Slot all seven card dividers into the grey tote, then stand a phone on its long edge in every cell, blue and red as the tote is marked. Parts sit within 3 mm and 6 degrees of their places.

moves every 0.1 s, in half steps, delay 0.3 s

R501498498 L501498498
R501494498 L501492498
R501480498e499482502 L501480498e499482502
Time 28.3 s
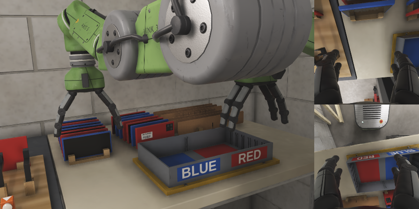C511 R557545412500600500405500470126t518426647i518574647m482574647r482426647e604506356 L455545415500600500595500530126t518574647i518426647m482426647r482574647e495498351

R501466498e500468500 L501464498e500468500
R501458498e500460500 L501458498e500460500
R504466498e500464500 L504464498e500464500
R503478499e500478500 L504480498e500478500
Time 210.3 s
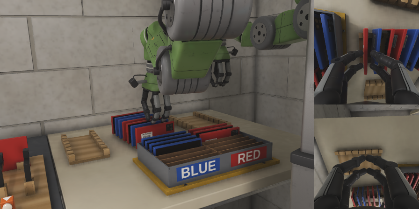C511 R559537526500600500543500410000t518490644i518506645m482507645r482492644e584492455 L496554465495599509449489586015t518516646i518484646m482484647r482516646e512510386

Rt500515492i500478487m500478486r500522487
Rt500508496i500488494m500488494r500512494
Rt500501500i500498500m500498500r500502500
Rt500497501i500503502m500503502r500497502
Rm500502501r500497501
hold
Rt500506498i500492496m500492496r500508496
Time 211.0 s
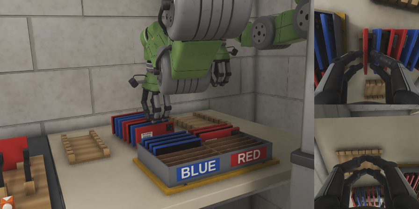C511 R559537526500600500543500410000t518492644i518504644m482506644r482494644e584492455 L496554465495599509449489586015t518516646i518484646m482484647r482516646e512510386

Rt500515493i500480488m500480488r500520489
Rt500519490i500473483m500473483r500527484
Rt500512494i500483490m500482491r500518491
Rt500504498i500492497m500492497r500507497
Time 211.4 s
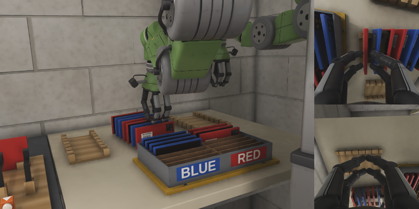C511 R559537526500600500543500410000t518492644i518504644m482506644r482494644e584492455 L496554465495599509449489586015t518516646i518484646m482484647r482516646e512510386

Rt500497500i500502501m500502501r500498501
Rt500497501i500502501r500498501
hold
Rt500503499i500496498m500495498r500505498
Rt500513494i500483491m500484491r500516491
Rt500520489i500474483m500474483r500526483
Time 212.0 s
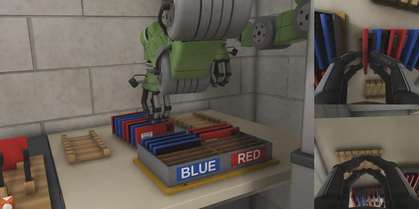C511 R559537526500600500543500410000t518490645i518505645m482507644r482492644e584492455 L496554465495599509449489586015t518516646i518484646m482484647r482516646e512510386

Rt500514492i500481488m500481488r500519488 L498508496502498501500
Rt500506497i500490495m500491496r500509496 L498518496
Rt500499500i500501500m500501501r500499501 L498524496500498500500
Rt500497501i500503502m500504502r500496502 L500524497
Ri500503501m500503501 L500518497
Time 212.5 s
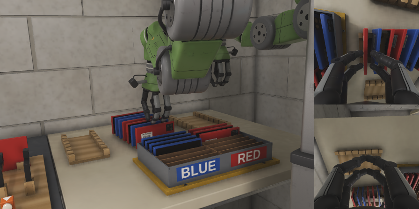C511 R559537526500600500543500410000t518493644i518503644m482505643r482495643e584492455 L495555465494599510449489585015t518516646i518484646m482484647r482516646e512511385

Rt500499500i500501500m500501500r500499500 L500512497
Rt500510496i500487493m500486493r500514493
Rt500518491i500475485m500475485r500525485
Rt500518491i500475485m500475485r500525485
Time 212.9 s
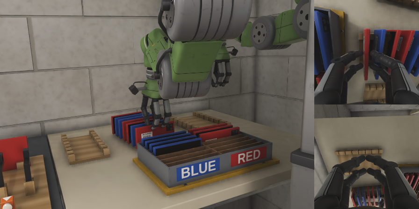C511 R559537526500600500543500410000t518490645i518506645m482508645r482491644e584492455 L495559465494599509448489585015t518516646i518484646m482484647r482516646e512513385

Rt500510495i500485492m500485492r500515492
Rt500503498i500495498m500495498r500505498
Rt500497501i500503502m500503502r500497502
hold
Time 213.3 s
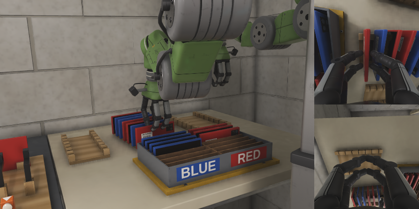C511 R559537526500600500543500410000t518493644i518504644m482505643r482495643e584492455 L495560465494599510448489585015t518516646i518484646m482484647r482516646e512513384

Ri500502501
Rt500506497i500491496m500491496r500509496 Lt500497500i500503500m500503500r500498500
Rt500515492i500479487m500479488r500521488 Lt500495500i500505500m500505500r500496500
Rt500519489i500474482m500473483r500527483 Lm500505500
Rt500512495i500484491m500483491r500517491 Lt500495500i500505500m500505500r500496500
Rt500504498i500494497m500493497r500506497 Lt500501500i500501500m500501500r500496500
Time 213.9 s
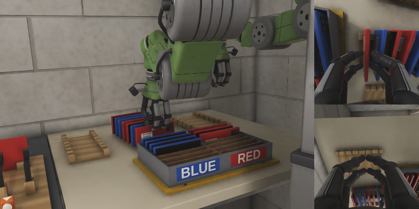C511 R559537526500600500543500410000t518491644i518505645m482507644r482493644e584492455 L495560465494599510448489585014t518515646i518485646m482485647r482516646e512513384

Rt500498501i500503501m500502501r500498501 Lt500498499i500502499m500503499r500499500
Rt500498501i500503501m500502501r500498501 Lt500489495i500515493m500515493r500487494
Lt500481491i500526486m500526486r500476487
Rt500504498i500494497m500494497r500506497 Lt500477488i500531482m500532481r500470482
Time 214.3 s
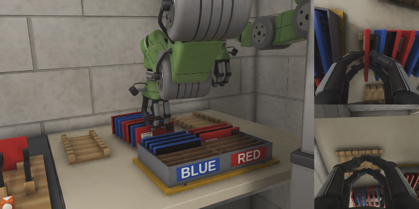C511 R559537526500600500543500410000t518492644i518504644m482505644r482494643e584492455 L495560465494599510448489585009t518513647i518488647m482488647r482512647e512513384

Rt500513494i500482490m500482490r500518490
Rt500519489i500474483m500474483r500526483 L500494497m500530482r500471483
Rt500514492i500480488m500479487r500520488 L500480497
Rt500506497i500489495m500489495r500511495 L500460500
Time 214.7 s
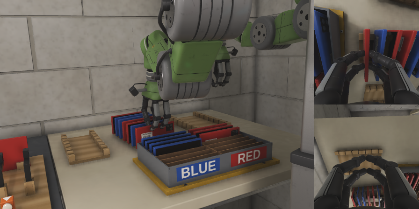C511 R559537526500600500543500410000t518492644i518505644m482506644r482493644e584492455 L495560465494599509448489585004t518510646i518490646m482490646r482511646e512513384

Rt500499500i500499500m500499500r500501500 L500432500
Rt500496501i500503502m500503502r500497502 L506414495
L533422480
L563444465500504500500
